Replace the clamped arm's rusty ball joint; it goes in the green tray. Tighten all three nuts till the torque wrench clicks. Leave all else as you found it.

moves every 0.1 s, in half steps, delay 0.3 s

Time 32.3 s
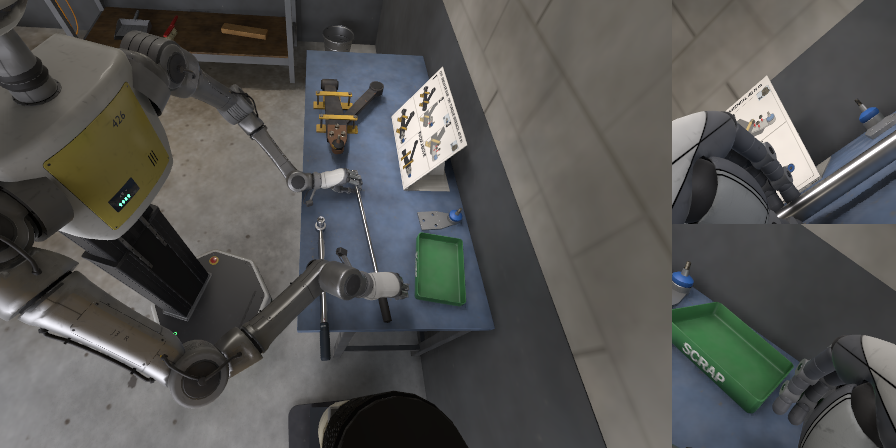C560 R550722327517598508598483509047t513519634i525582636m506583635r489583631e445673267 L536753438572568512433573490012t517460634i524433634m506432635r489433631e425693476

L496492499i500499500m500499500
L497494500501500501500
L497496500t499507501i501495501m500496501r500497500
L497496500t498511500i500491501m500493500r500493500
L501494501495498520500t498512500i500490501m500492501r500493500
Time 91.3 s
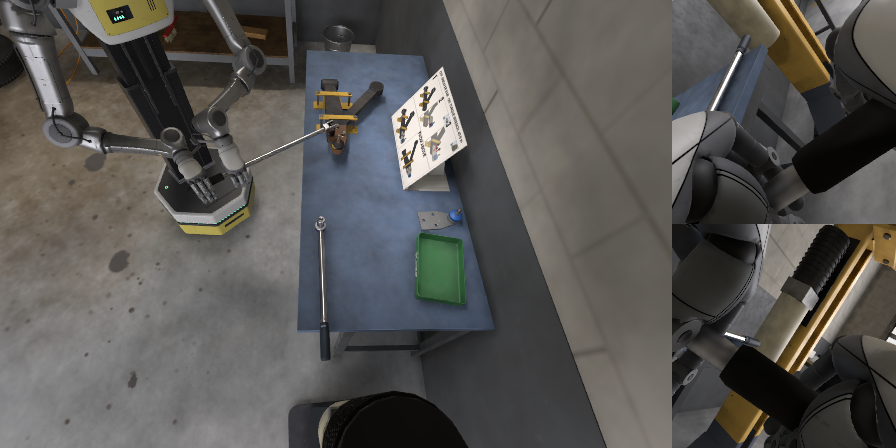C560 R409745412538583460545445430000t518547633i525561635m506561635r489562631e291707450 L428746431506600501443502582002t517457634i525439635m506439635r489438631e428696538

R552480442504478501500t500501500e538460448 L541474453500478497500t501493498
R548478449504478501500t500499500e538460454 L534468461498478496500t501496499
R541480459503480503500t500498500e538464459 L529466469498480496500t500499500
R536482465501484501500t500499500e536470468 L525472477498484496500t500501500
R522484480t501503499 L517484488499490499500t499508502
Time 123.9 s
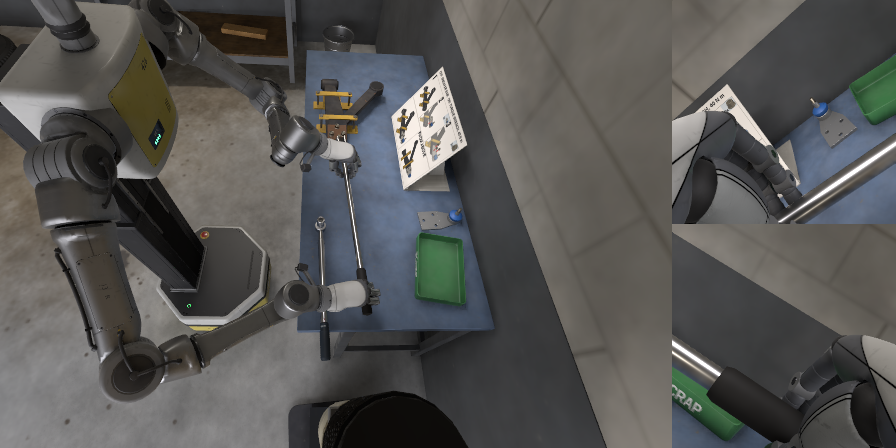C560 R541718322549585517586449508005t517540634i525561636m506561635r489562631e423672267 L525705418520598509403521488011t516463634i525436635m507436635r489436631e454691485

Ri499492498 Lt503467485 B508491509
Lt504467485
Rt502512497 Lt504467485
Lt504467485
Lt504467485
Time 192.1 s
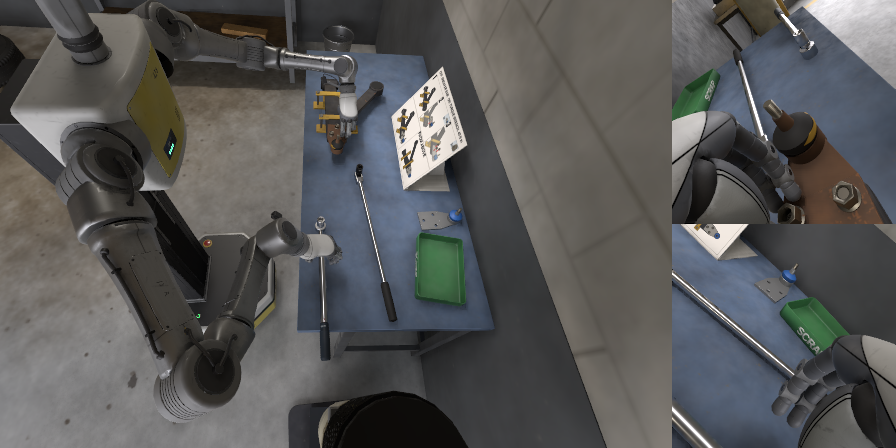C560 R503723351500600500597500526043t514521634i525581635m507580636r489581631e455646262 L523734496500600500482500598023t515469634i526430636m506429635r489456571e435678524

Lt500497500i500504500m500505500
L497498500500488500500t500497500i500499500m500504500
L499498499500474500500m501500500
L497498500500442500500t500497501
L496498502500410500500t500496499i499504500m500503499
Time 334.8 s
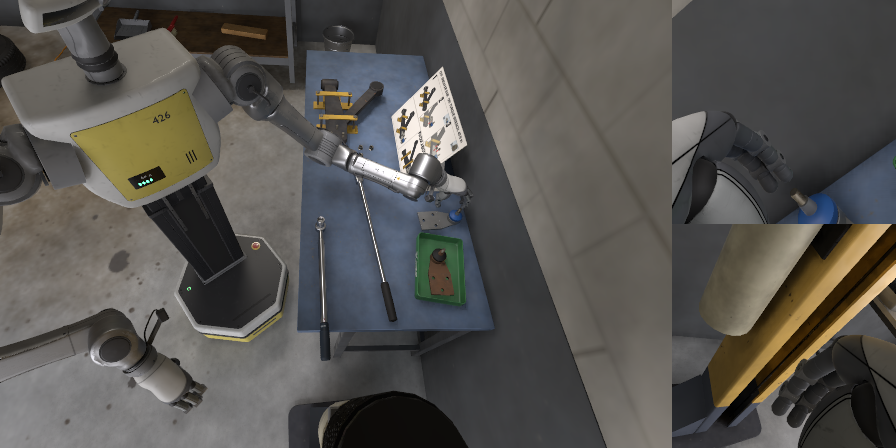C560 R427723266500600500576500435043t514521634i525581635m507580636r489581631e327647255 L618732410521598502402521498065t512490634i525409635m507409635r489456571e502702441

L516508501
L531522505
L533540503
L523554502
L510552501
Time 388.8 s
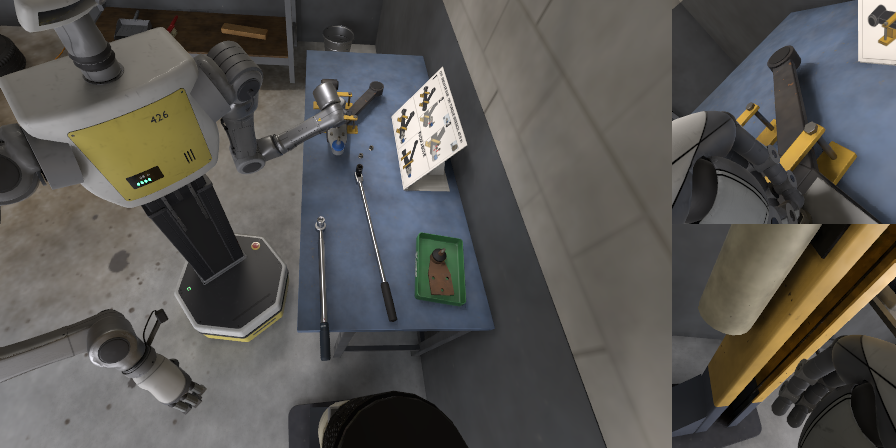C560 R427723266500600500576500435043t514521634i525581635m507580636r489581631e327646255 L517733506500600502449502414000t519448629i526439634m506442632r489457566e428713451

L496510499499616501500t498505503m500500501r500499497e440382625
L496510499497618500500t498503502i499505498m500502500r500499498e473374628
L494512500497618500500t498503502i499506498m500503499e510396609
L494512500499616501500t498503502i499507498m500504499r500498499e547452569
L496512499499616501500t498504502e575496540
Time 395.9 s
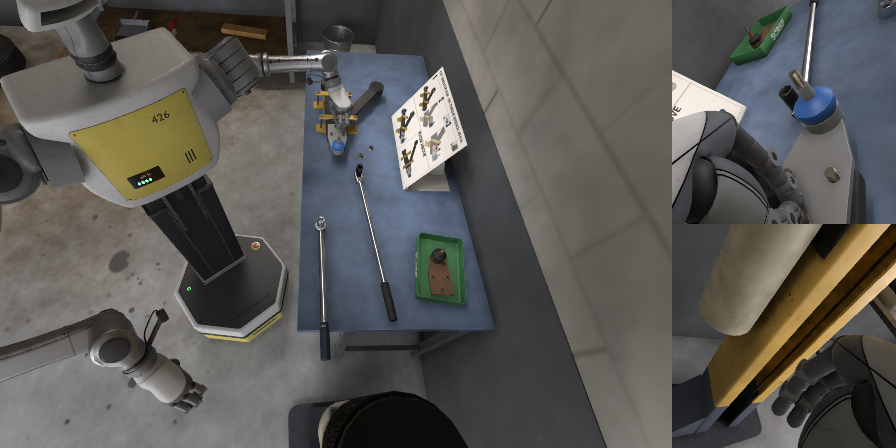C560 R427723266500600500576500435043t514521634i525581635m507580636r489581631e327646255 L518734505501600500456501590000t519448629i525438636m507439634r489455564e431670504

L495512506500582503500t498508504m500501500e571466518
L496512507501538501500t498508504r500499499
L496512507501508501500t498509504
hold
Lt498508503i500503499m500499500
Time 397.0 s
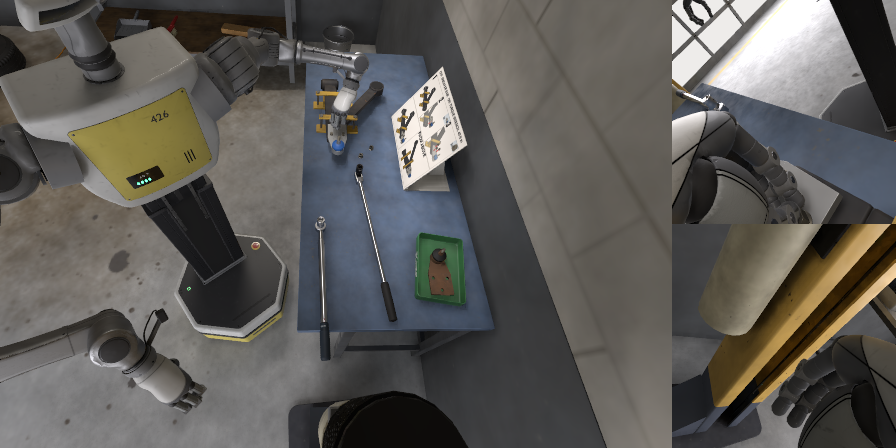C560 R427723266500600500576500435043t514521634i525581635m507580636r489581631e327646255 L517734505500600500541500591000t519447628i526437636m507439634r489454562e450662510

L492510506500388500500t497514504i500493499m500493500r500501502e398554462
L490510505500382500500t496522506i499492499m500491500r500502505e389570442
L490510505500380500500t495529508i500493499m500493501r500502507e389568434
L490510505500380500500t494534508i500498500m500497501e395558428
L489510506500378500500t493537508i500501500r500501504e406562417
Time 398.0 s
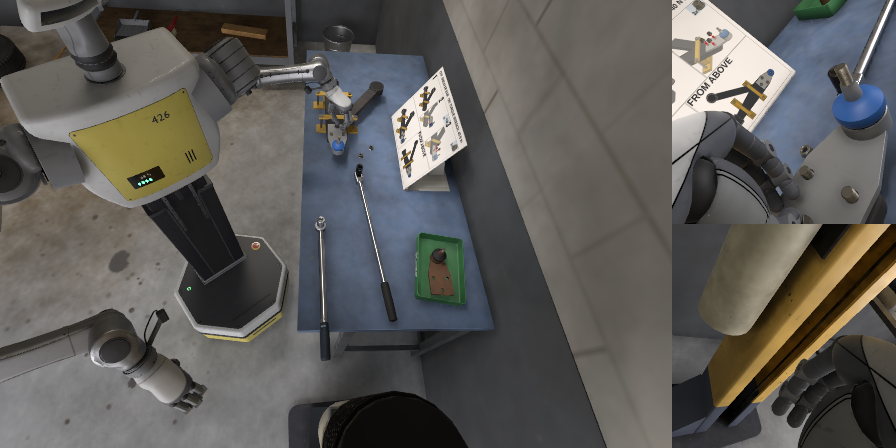C560 R427723266500600500576500435043t514521634i525581635m507580636r489581631e327646255 L518734505500600500404500529008t518454629i525429635m507429635r489457570e412687484

L483516495500382503500t492546505e580602348
L484516493497380503500t492546504e601584364
L484516491497380503500
L487516490497380503500
L490516488499380504500t492546504
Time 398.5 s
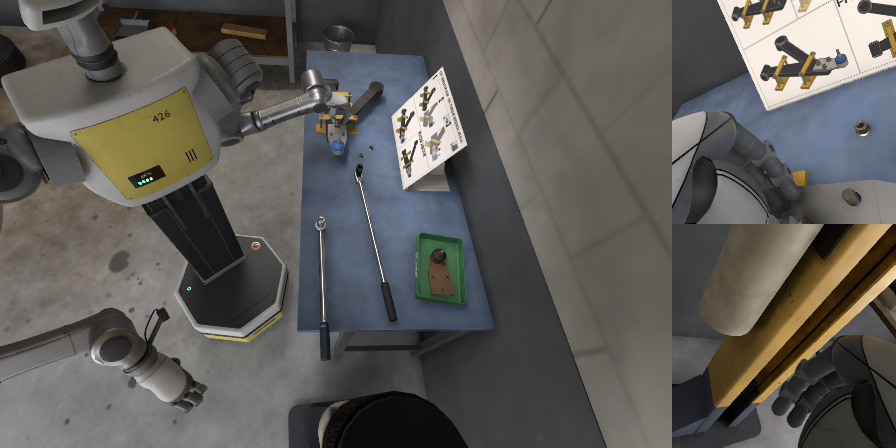C560 R428723267500600500576500435043t514521634i525581635m507580636r489581631e327646255 L518733507501600501426501433010t518455630i525429635m507429635r489457571e426712451

L493518487499378504500t492546504
L495516487499378501500t492546504
L500516486499382501500t492546504e665484433
L502516483500414503500e634480437
L507518481499458504500t492544503e571486460
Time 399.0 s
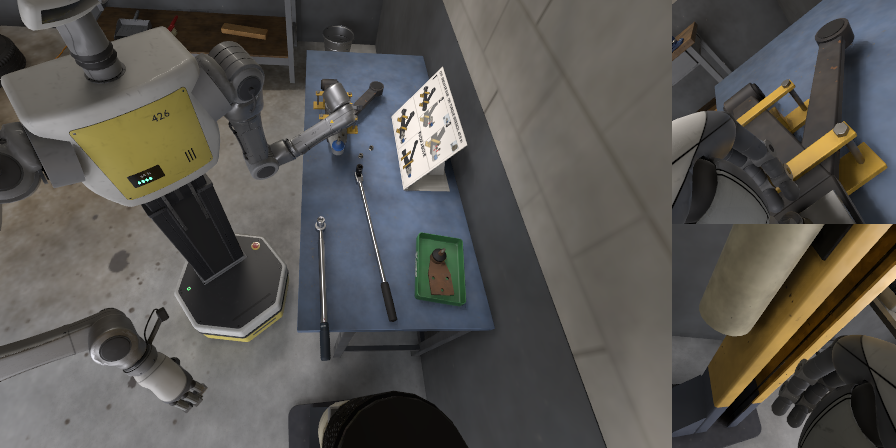C560 R427723267500600500576500435043t514521634i525581635m507580636r489581631e327646255 L516733508501600500521500402012t518457630i525429635m507429635r489457571e461718434

Lt492546504
hold
Lt493538505i500499501m500501500
L508520486499502501500t497517504i500503501m500505500
Lt498508502i500504500e505500477
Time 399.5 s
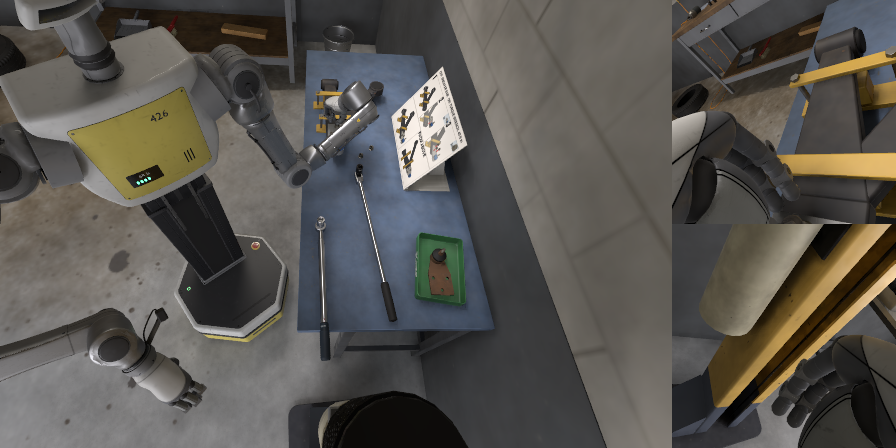C560 R427722267500600500576500435043t514521634i525581635m507580636r489581631e327646255 L515733507500600501565500424013t517458631i525429635m507429635r489457571e478715427

L508520488499504501500t499508503i500507500m500505500
L507518493499504501500t498510504i500507500m500505500e509498476
L503516497499508501500t498512505e509498473
L501516499499518501500t497512504i500502499m500502499e505500466
L501516499499548501500t498506502i499505497m500504497r500500497e464512471
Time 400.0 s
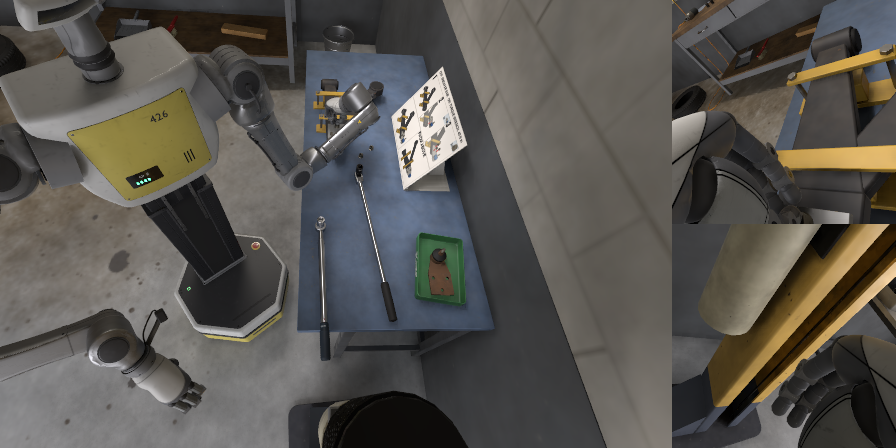C560 R427723266500600500576500435043t514521634i525581635m507580636r489581631e327646255 L516733505500600501563500423000t519449629i525434636m507434636r489457571e480715424

L501516499499586501500t498503501i499506497m500505497
L500514500499610501500t498504502r500500497
L499512501500618500500t498502501i499507497m500505498r500500497
L499514499500618500500t498501501r500500497e389512519
L499514499499618501500t498500501i499508498m499505498r500500497e432504508
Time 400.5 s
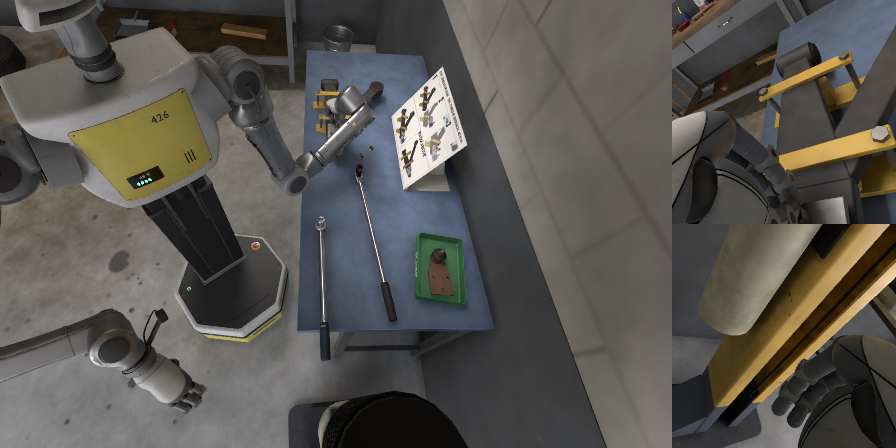C560 R427723266500600500576500435043t514521634i525581635m507580636r489581631e327646255 L516734505500600500525500403000t520447628i525437635m507439634r489456569e467718421

L499512499499618501500t498500502m499506498r500500497e472500509
L499512499499618501500t498502502r500499497e476498535
L499512499500618500500t498503502r500499497e449492578
L497514500499618501500t498506502i498507497m500504498e427482610
L497514500499618501500t497508503i498505498m500502499r500499498e423468631
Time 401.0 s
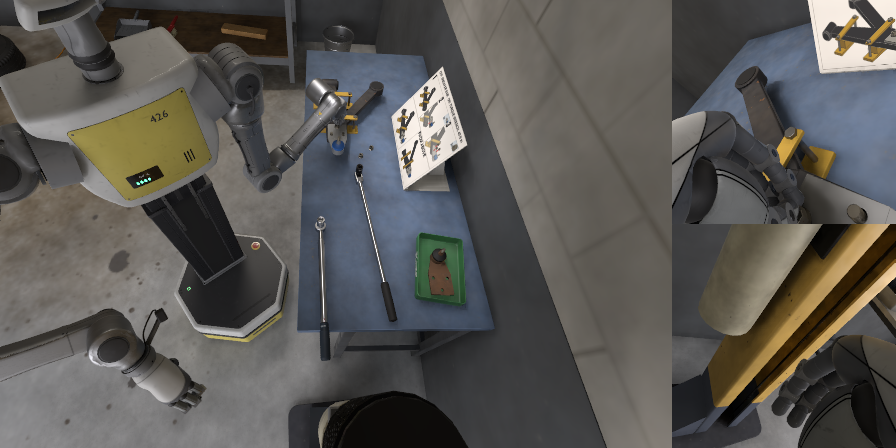C560 R427723266500600500576500435043t514521634i525581635m507580636r489581631e327646255 L516734506500600500429500429000t520446628i526437635m506439634r490456564e451719428

L496514499499618501500t497509504i499504499
L496514499497618500500t497508504i499504499r499499499
L496512499497620500500t498506503i499505498r499499499e474432638
L494512500499620501500t498506503i499505498e478410649
L496512502499618501500t498505503m500502499e488386656
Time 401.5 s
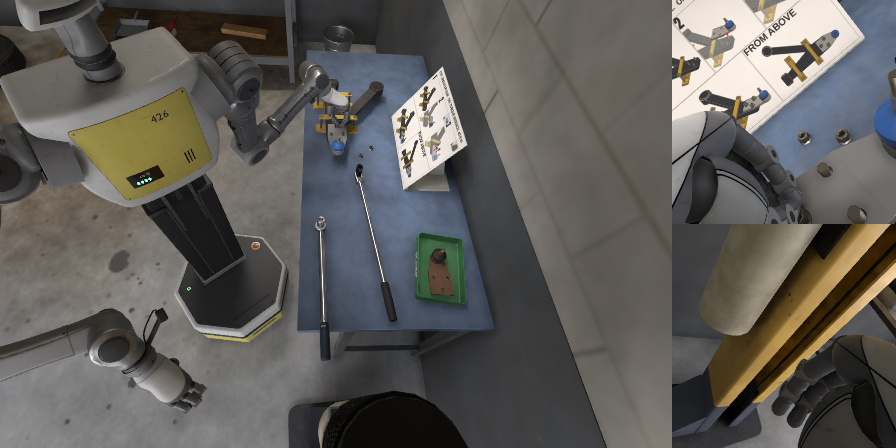C560 R427723266500600500576500435043t514521634i525581635m507580636r489581631e327646255 L517734506500600501403500525000t520447628i526437635m506440634r489455561e437710460

L493514502499618501500t498505502e514380642
L493514504499618501500e542384619
L494514503499618501500e564390599
L496512504499616501500t498504503i499505499m500502499e575396578
L495512506499584501500t498503502m500503499e559426548
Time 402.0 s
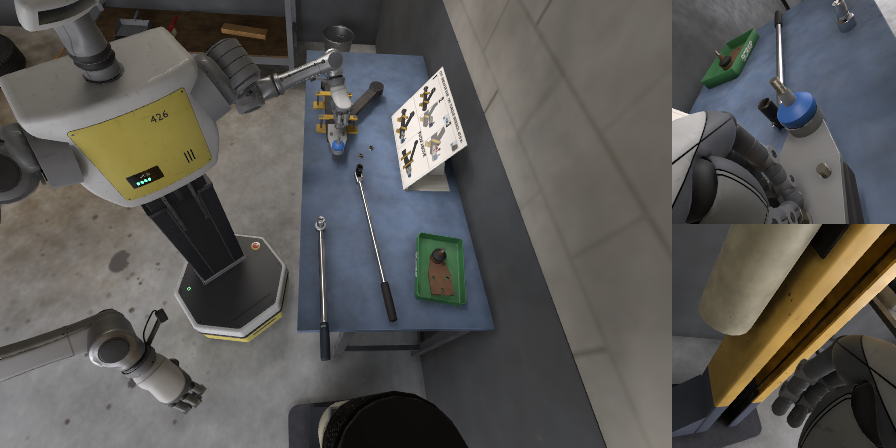C560 R427723266500600500576500435043t514521634i525581635m507580636r489581631e327646255 L518734505501600501474499597000t519448629i525438635m506440634r488454560e439684496

L495512506500540503500t498503502e530466520
Lt498504502
Lt498505502i499504498m500502499
Lt498505503
Lt498507503i500502499m501500500r500500501
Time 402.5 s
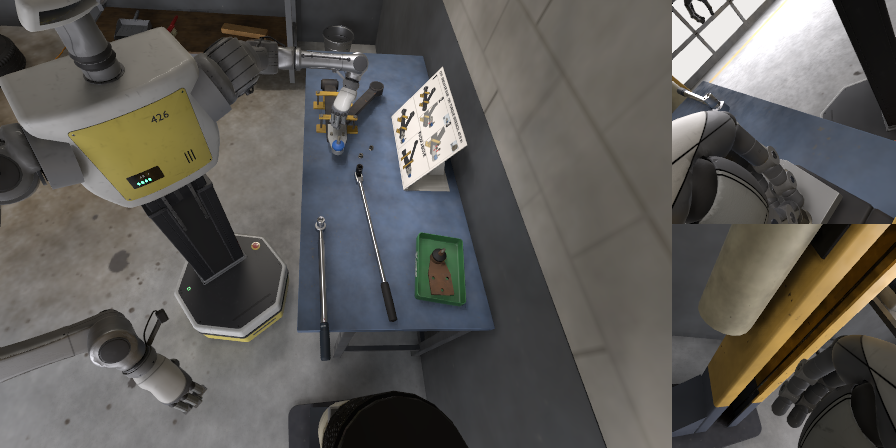C560 R427723266500600500576500435043t514521634i525581635m507580636r489581631e327647255 L517734505500600500542500591000t519448629i525438635m506441634r488454560e450668508

L496514507500496500500t497514505i500497500m501494501r501501505
L496514507500490500500t496520505i500493500m501490501r501503508
L496514507500480500500t496522506i500492501m500490502r500501506
L495514509501450501500t495526506m500493501r500501506
L496514510500414503500t495529507r500500504
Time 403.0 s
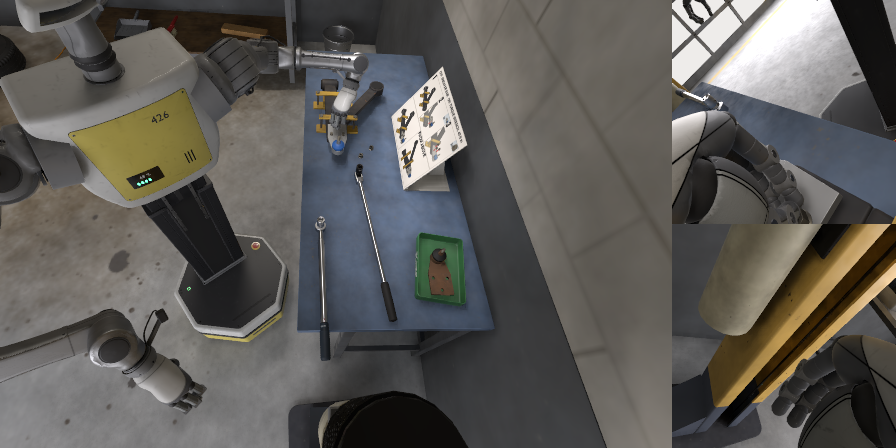C560 R427723266500600500576500435043t514521634i525581635m507580636r489581631e327646255 L517734505501600500539500592000t519448629i525436635m507436634r489455565e449668508

L495514511499390501500t494532507i500499500m500499500
L493514513500380500500t494535507
L490514513500378500500t493538507
L489516512500380500500t493540506e399558427
L486516512499380501500t493542506e411566411
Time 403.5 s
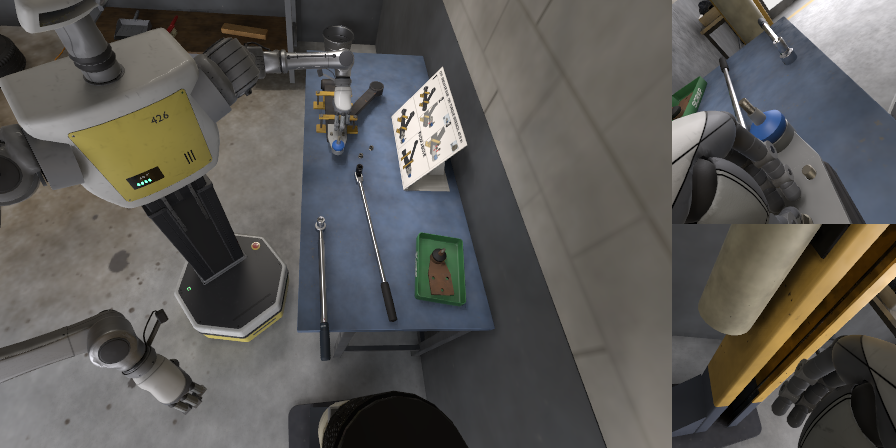C560 R427723266500600500576500435043t514521634i525581635m507580636r489581631e327646255 L518734504500600500468500595008t518453629i526429636m507429636r489456571e432674502

L485518510499380501500t493543505e427578393
L482518508499380501500t492544504e451588377
L480518506501380501500t492545504e482600362
L479518502500378503500e510598358
L479518499500378503500t492546504e518572391
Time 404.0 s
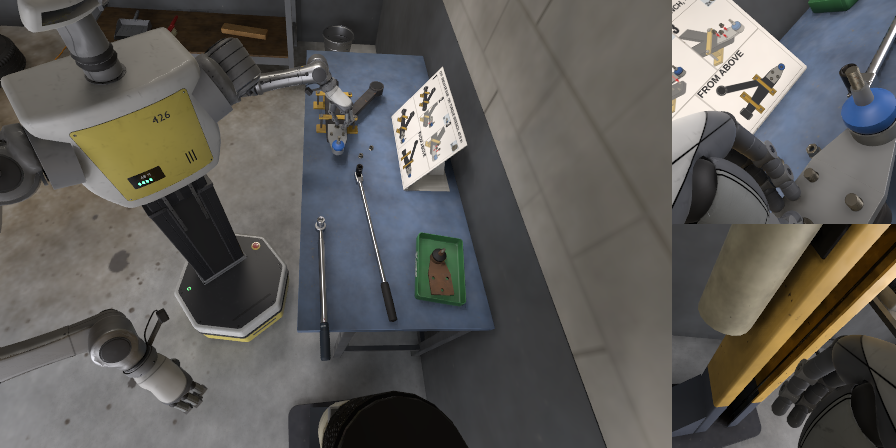C560 R428723266500600500576500435043t514521634i525581635m507580636r489581631e327646255 L519733505501600500402501521010t518455630i526429636m507429636r489456571e414691481

L481518496499380501500t492547504e526550420
L483518495499382501500
L486518492499384501500
L487518490497382503500t492548505
L490518488497380503500t492548504
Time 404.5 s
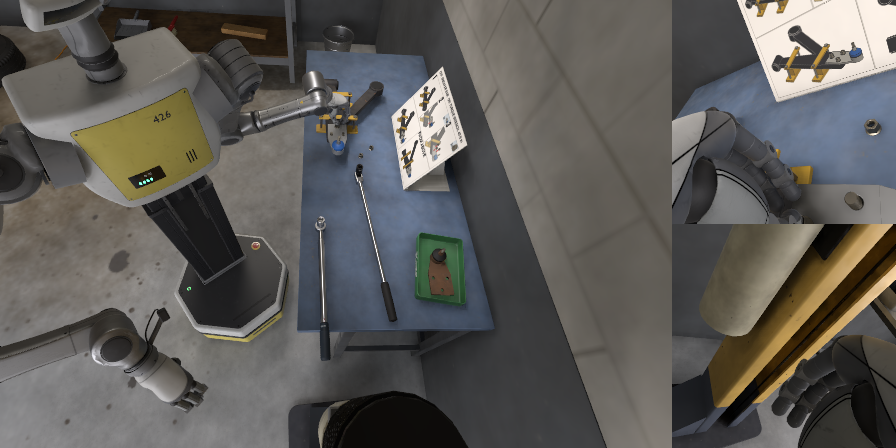C560 R428722267500600500576500435043t514521634i525581635m507580636r489581631e327646255 L518733507501600500432501426009t518455630i526429636m507429636r489456571e422709457

L493518487499378504500t492548504
L495520487499380504500
L498518487499380501500e662498430
L501520484499410501500e637490431
L507520481500454503500e575492452
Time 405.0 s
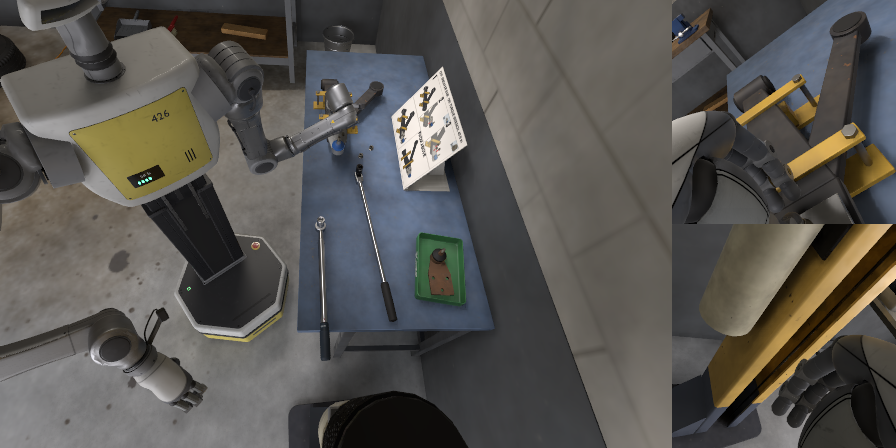C560 R427722267500600500576500435043t514521634i525581635m507580636r489581631e327646255 L516733508501600500529500404012t518457631i526429636m507429636r489456571e456718440

hold
hold
Lt493542504i500501500m500501500
L511520486497502503500t497517505i500505500m500504500e502500483
Lt498510504i500506500m500506500e506500479
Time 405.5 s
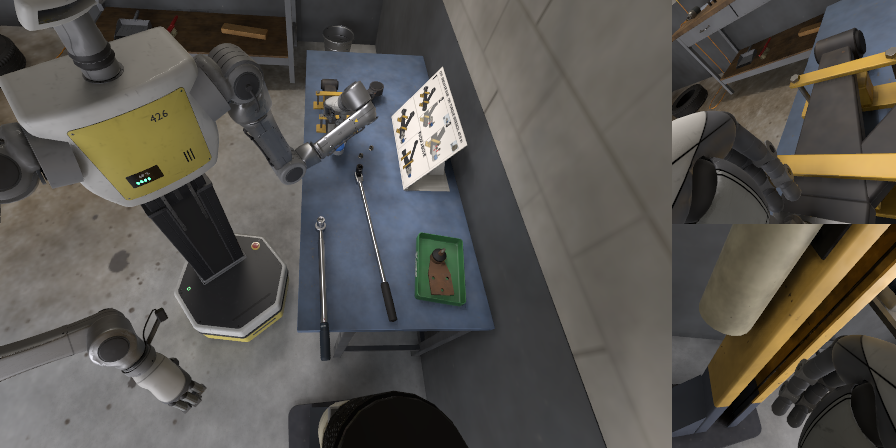C560 R427722267500600500576500435043t514521634i525581635m507580636r489581631e327647255 L515733507501600501565500424013t517458631i526429636m507429636r489456571e474716432

L510518487499502501500t498509504i500506500m500506500
L505518494499504501500t498510505i500505500m500505500
L503516497499512501500t498512506
L501516499499526501500t497510503i499505498m500503498
L500516500499560501500t498503500i498508496m499506496r500500497
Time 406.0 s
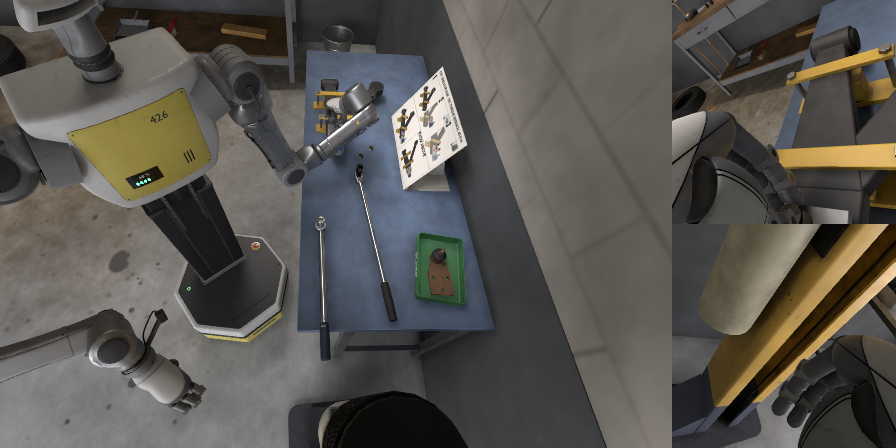C560 R427723266500600500576500435043t514521634i525581635m507580636r489581631e327646255 L516733505500600500563500423000t519449629i526435636m507436636r489456571e475716430

L500516500499594501500t498504501i498508497
L500514500500614500500t498505503i499507498m500505499r500500497
L500512500500618500500t498500501i499509497m500505498r500500497e349498544
L501512501500618500500t498500501m500505498r500500497e322472599
L501512501499618501500t498501501i498509497m500505498r500500497e304432653
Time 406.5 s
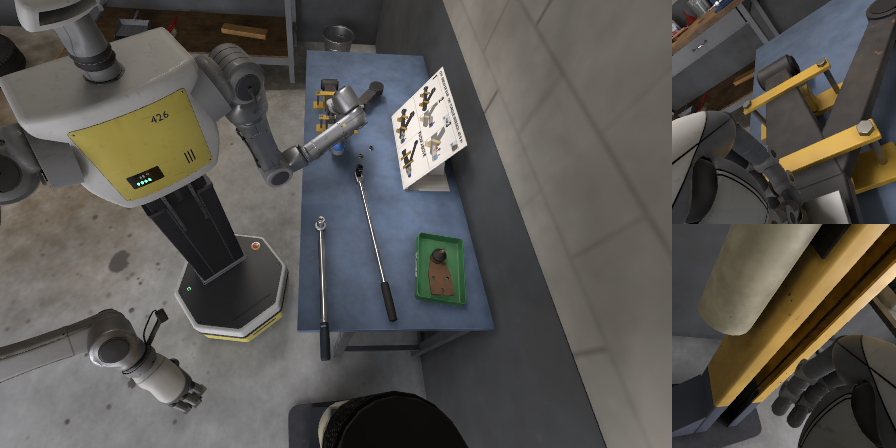C560 R427723266500600500576500435043t514521634i525581635m507580636r489581631e327646255 L516734506500600501509501400000t519447628i525437635m506440633r489456568e455719432

L499514499496616502500t498502502i498507498m500504499r500499497e324404661
L496514499496614502500t498504502i499506498m500503499r500499497
L496514499496616502500t498506503i499505498m500502499r500499497
L496514499499616501500t497509503i499505498m500502499r500499497e439384626
L496514499499618501500t497510504i499504499m500501500e471376630
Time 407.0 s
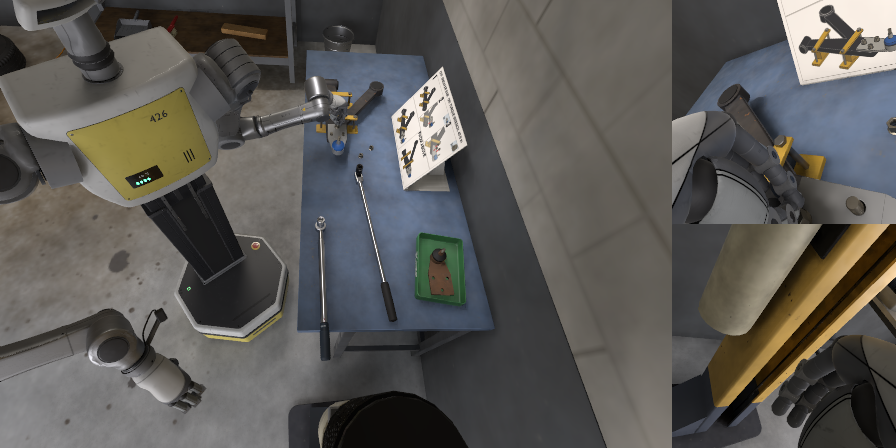C560 R427722266500600500576500435043t514521634i525581635m507580636r489581631e327646255 L517734506500600501419501441000t519447629i526438635m507440634r489455563e415702465

L493514499497618500500t497511504i499505499r500499499e508386617
L493514502497616503500t497509504i499506499m500503499e543438579
L494514500499616501500t497509504i499505498m500502499e576496539
L494514500499618501500t497510504e593504535
L494514500499620501500t497510504i499505498e600478548
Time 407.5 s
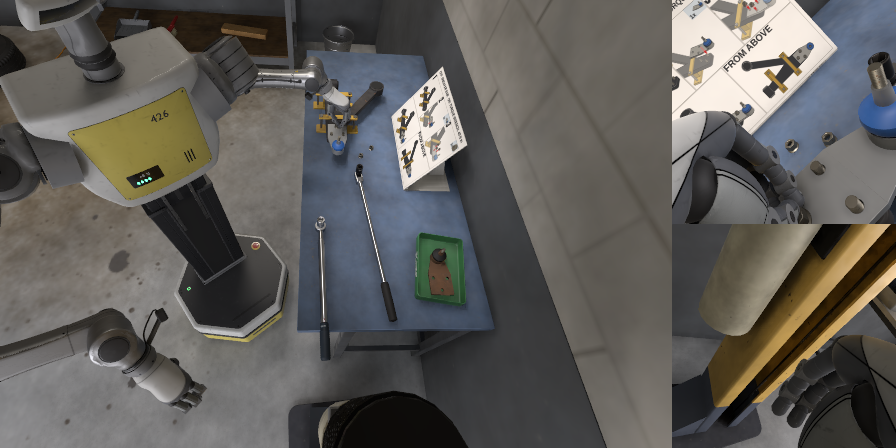C560 R427723266500600500576500435043t514521634i525581635m507580636r489581631e327646255 L517734506500600501408500539000t520446628i526437636m507439635r489454560e412675495

L493514502500620503500t497509504e606464553
L493514502500620503500t497508504
L494514503500618503500t498507503m500502499
L495514506500612503500t498507503e597458528
L495514506500576503500t498507503e566468518
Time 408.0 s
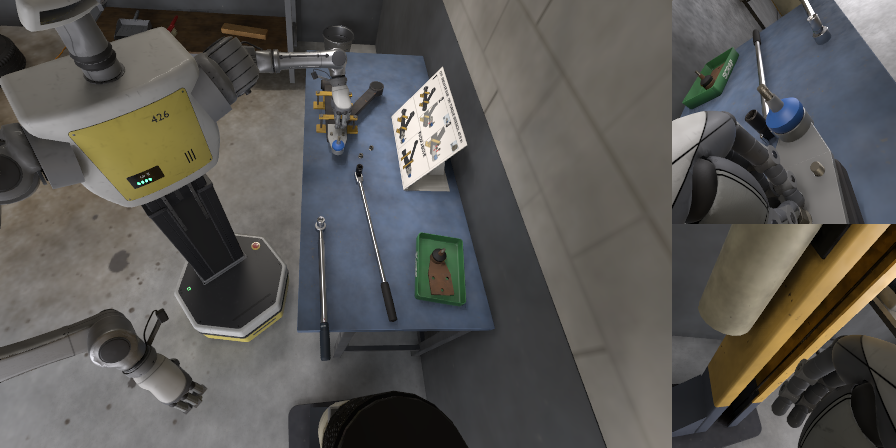C560 R427723266500600500576500435043t514521634i525581635m507580636r489581631e327647255 L517734505501600500488500599000t519448629i526438635m507440634r489454561e437670506

Lt498507504
L495514509501506501500
hold
Lt498505502
L496514507t499502501i500502500m500501500
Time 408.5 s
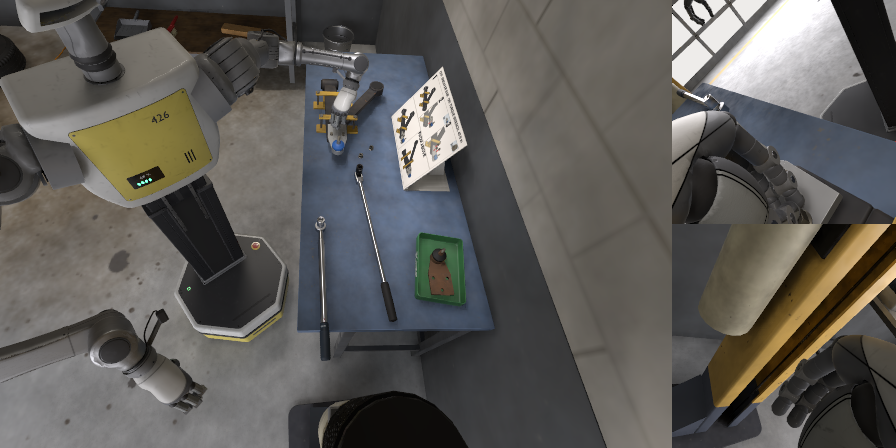C560 R427723266500600500576500435043t514521634i525581635m507580636r489581631e327646255 L517734505501600499541500591000t519448629i526438635m507440634r489454561e450663510

L496514507501498501500t500501500i500499500m500499500
L495514506501490501500
L495514506501476501500t500502501m500499500
L493512504500442500500t499503501i500499499
L492512506500406500500t499506502i500498500m500498500
L490512505500386500500t497515504i500493500m500493500r500501503
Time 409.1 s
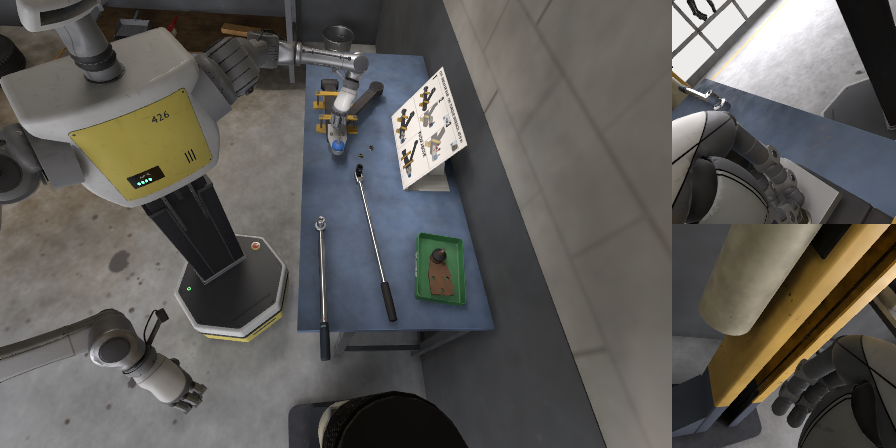C560 R427723266500600500576500435043t514521634i525581635m507580636r489581631e327646255 L518734505500600500534500594000t520446627i526436636m507438634r489454561e449664510

L490510505499382501500t496523507i499493500m500491500r500501506e391556450
L490510505500380500500t494530508r500503507e392576425
L490512505500380500500t494534508i499499500m500498500r500502507e398578413
L487512505500380500500t493538508e411574405
L486514506500380500500t493540507i500501500r500500503e423570400
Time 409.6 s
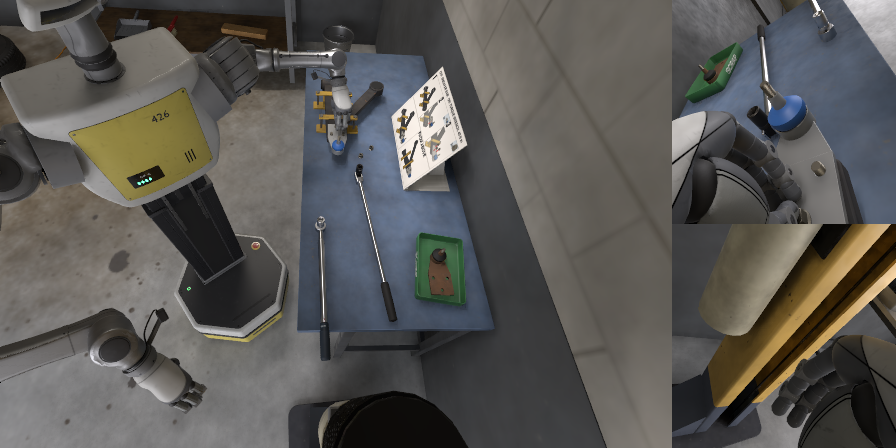C560 R427723266500600500576500435043t514521634i525581635m507580636r489581631e327646255 L518734505500600500446500584005t519450627i526429635m507429635r489455566e426675501

L485514505500380500500t493541507m500500501e447582387
L484514502500380500500t492543507e482598368
L483514501499380501500t492544506
L481516496500378503500t492545506e528580386
L483518495500378503500t492546505e536556418
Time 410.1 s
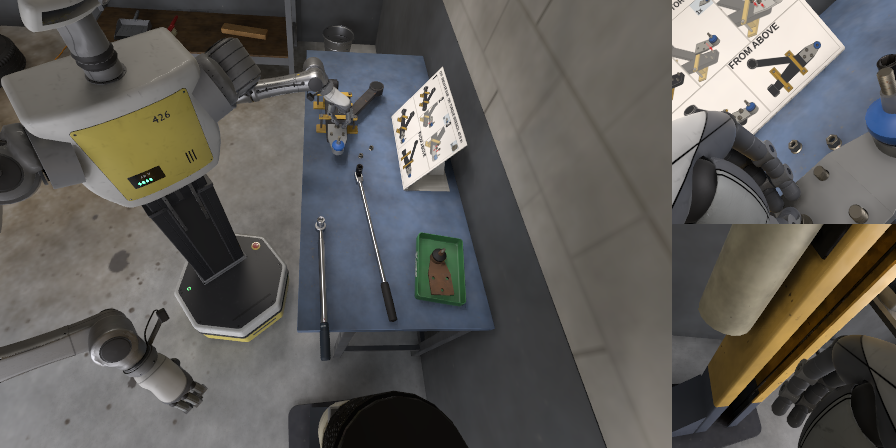C560 R427723266500600500576500435043t514521634i525581635m507580636r489581631e327647255 L518734506501600500400501496008t518454629i525429635m507429635r489457571e412694476

L484516493500380503500t492547505e564558420
L486516492499380501500e599564409
L488516489499378501500t492547505e620558410
L491516489499378501500t492548505e640546412
L494518489499380501500e649530423
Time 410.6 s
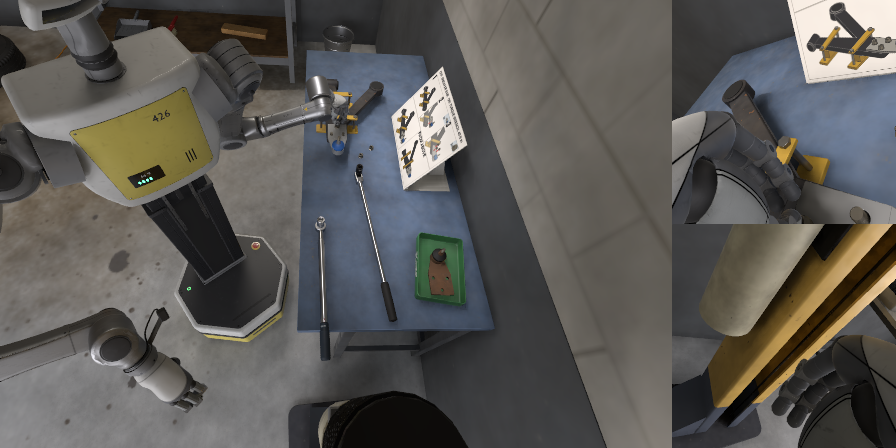C560 R427723267500600500576500435043t514521634i525581635m507580636r489581631e327646255 L517734507501600500454501411009t518455629i525429635m507429636r489457571e427711454

L497518486497380503500t492547505e658514429
L500518486499386504500t492547504e669498420
L504518484499422504500e625492431
L508520483500466503500
hold
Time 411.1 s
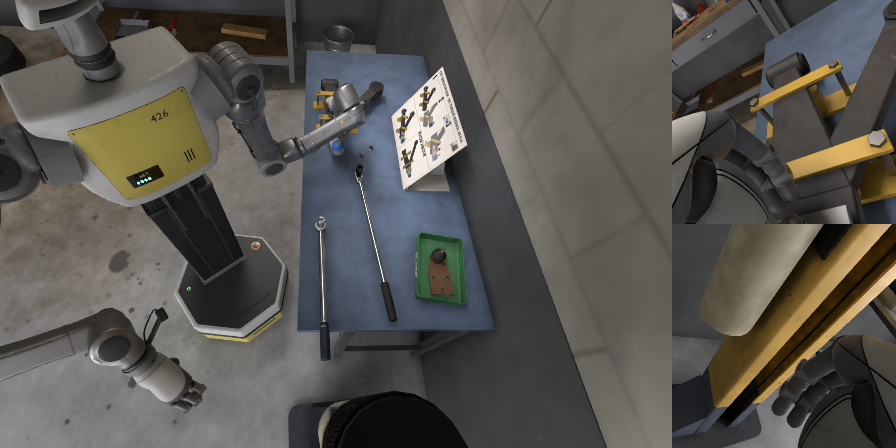C560 R427722267500600500576500435043t514521634i525581635m507580636r489581631e327646255 L515733508501600500553499415014t517459631i525429635m507429636r489457571e466717436

L508520486
Lt494532505m500502500
Lt497514505i500504500m500505500
L511518486499502501500t498507504m500506499e506502479
L508518488499504501500t498511504i500504500m500506499e506502479
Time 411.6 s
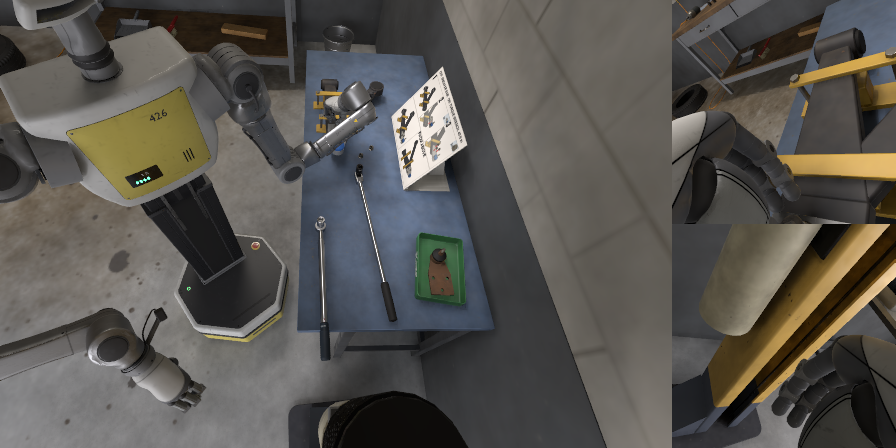C560 R427722267500600500576500435043t514521634i525581635m507580636r489581631e327646255 L515733507501600501565500424012t517458630i525429635m507430636r489457571e473716433

L505516494499504501500t498511505i500504500m500504500
L503516500499510501500t497513506i500504500
L501514501499522501500i500502500
L500516500499556501500t497513505i499502499m500502499
L501516499499592501500t498502500i499507497m499507496r500499498
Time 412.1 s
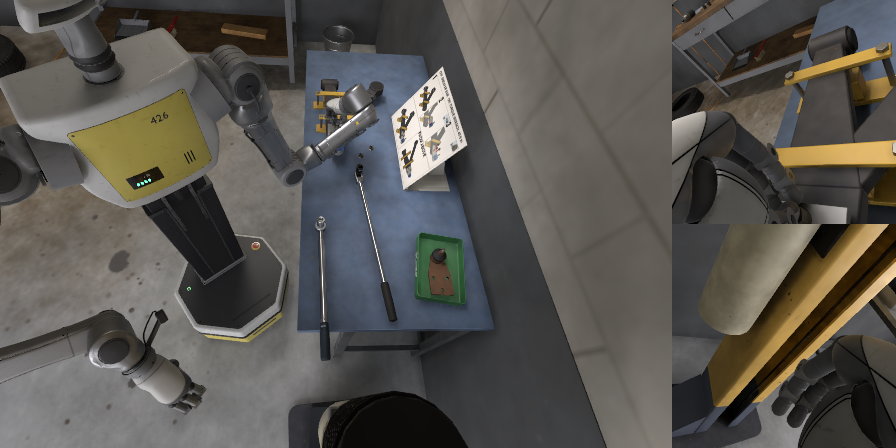C560 R427723266500600500576500435043t514521634i525581635m507580636r489581631e327646255 L516734505501600500562500421000t519448628i526435636m507437635r489457571e473716430

L500516500499612501500t499495498i498510496m499510495r500500497e359510521
L500514500500618500500t498499499i499508497m499508496r500500497e348498541
L500512503500620500500t498499500i499508497m500507497r500500497e326472592
L501512501500618500500t498499501i499508498r500500497e306434647
L499512499499616501500t498500501m500506498r500500497e322402662
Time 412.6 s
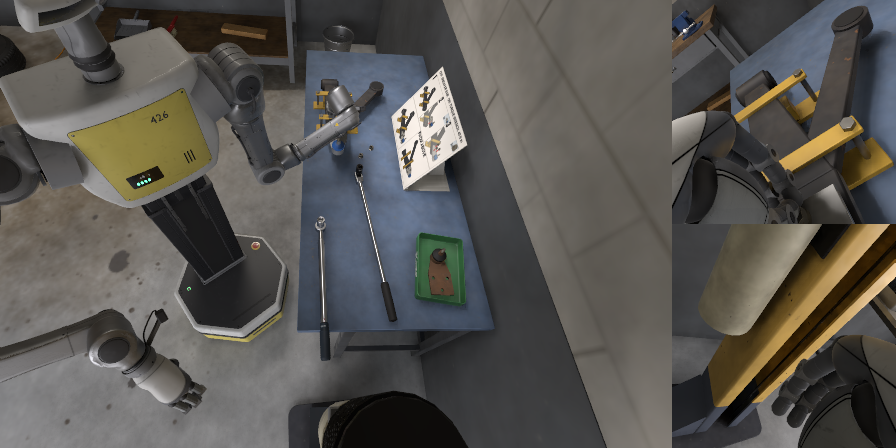C560 R427723266500600500576500435043t514521634i525581635m507580636r489581631e327646255 L516734506500600501490501401000t520447628i525437634m506440634r489456568e447718436

L496514499496614502500t498500501i499506498m500504498r500499497e366392643
L496514499496614502500t498503501i499505498m500504498r500499497
L496514499499616501500t498506503i499504499m500503499r500499497e439382626
L496514499499618501500t497507503r500499497e471372630
L494514500499618501500t498507504e509390613
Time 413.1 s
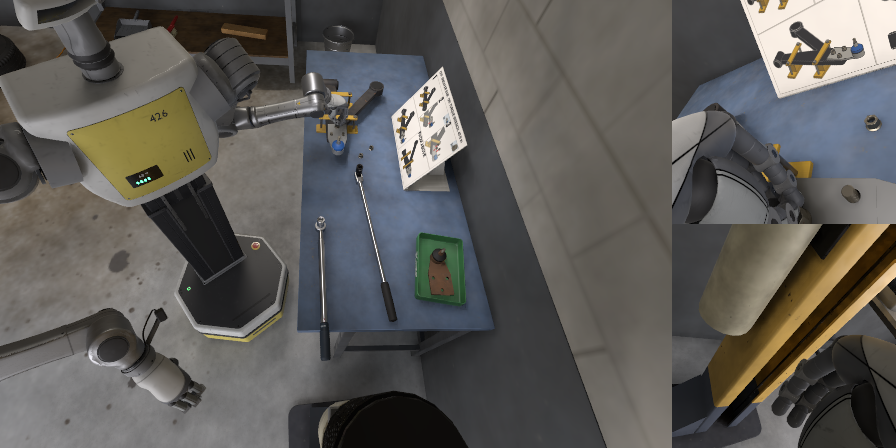C560 R427723266500600500576500435043t514521634i525581635m507580636r489581631e327646255 L517734506500600501410500457000t520446628i526437635m506440634r489455564e411696472

L494514500497616503500t497507503r500499499e545444572
L494514500499616501500t497507503r500499499e573494542
L496514499499618501500t497509504m500503499e589494543
L494514500499620501500t497509504i499504499e601472554
L493514502500620503500t497508504e606462553
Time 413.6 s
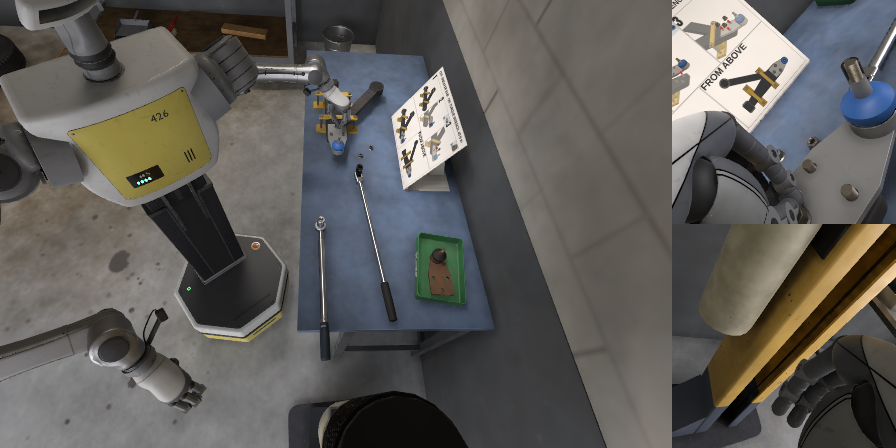C560 R427723266500600500576500435043t514521634i525581635m507580636r489581631e327646255 L517734506500600501417500555000t520446628i526437635m506440635r489454561e416676496

L493514502500620503500t497508504
L494514503500618503500t497508504
L494514503500616503500t497509504e601460527
L495514506500580503500t497509504i499502499m500501499e570468516
L496514507500536503500
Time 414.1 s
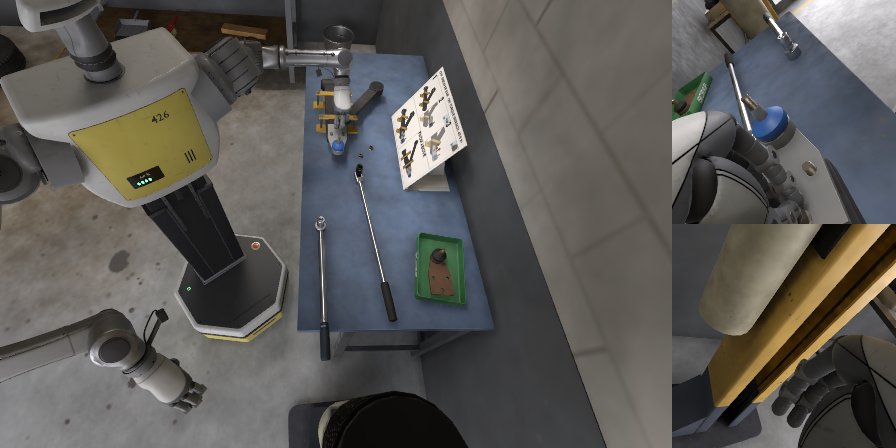C560 R427723266500600500576500435043t514521634i525581635m507580636r489581631e327647255 L517734505501600500506500600000t519448629i525438635m506440634r489454560e442667508

L496514507501508501500t497509504
Lt498508503m500502499
Lt498507503i500503499
Lt497510504i500501499m500500499r500501502
L496514507501498501500t497516505i500497500m500494501r500501506
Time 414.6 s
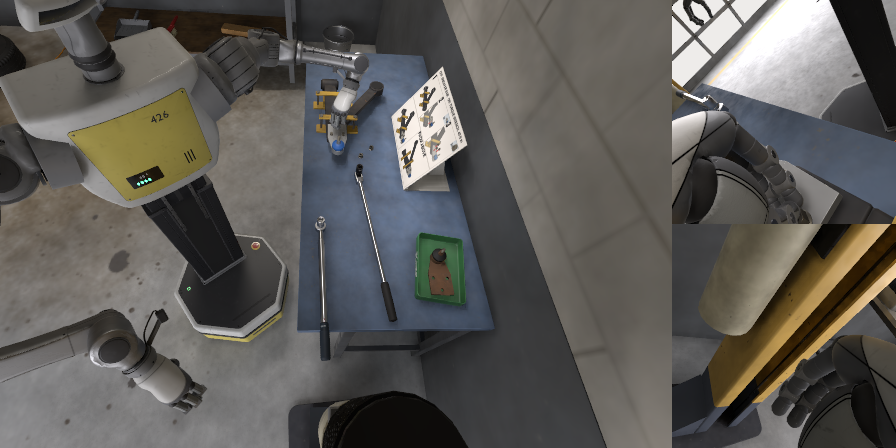C560 R427723266500600500576500435043t514521634i525581635m507580636r489581631e327646255 L517734505501600500542500591000t519448629i525437635m506440634r489454560e450662510

L496514507501490501500t496521505i500493500m500490501r500500508
L496514507500478500500t496522506i500492501m500490502r500500507
L495514509500446500500t495526507r500501505
L496514510500410500500t495529507i500498500r500502504
L495514511499388501500t494532508e401546468
L493514513499380501500t494535507e394570444
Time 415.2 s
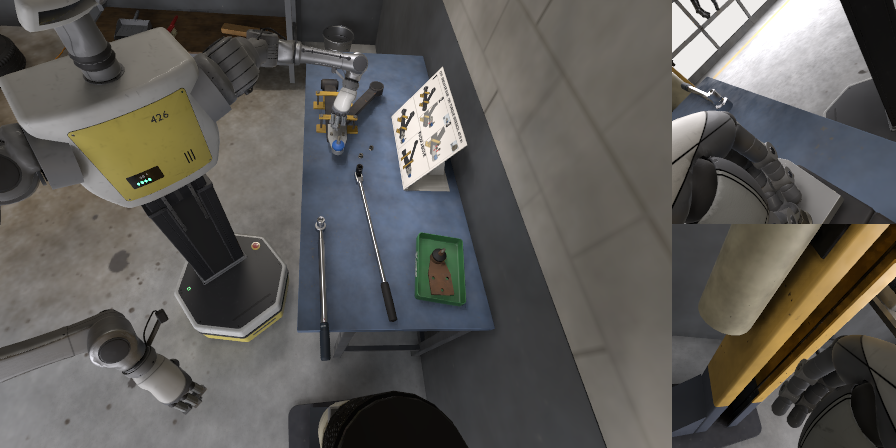C560 R427723266500600500576500435043t514521634i525581635m507580636r489581631e327646255 L517734505501600500532500595003t519450628i525430635m506430635r489454568e446664510

L490516513500380500500t493538507e390572430
L488518513501380501500t493540506e394564423
L486518512500380503500t493541505e407564415
L485518510499378501500t493543505e422576399
L482518508500378500500t492544505e441582387
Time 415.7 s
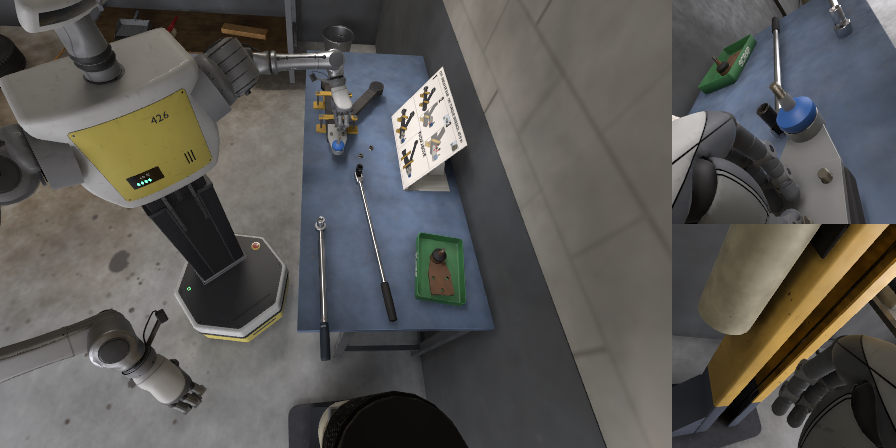C560 R427723266500600500576500435043t514521634i525581635m507580636r489581631e327646255 L518733504501600500439500580008t518454630i525430635m506429636r489456571e422677498

L482518505500380500500t492546504e473596371
L482518502499380501500
L480520498499378501500t492547504e525586380
L481518496500378503500t492547505e533560416
L484518493500380503500t492548505e560560422
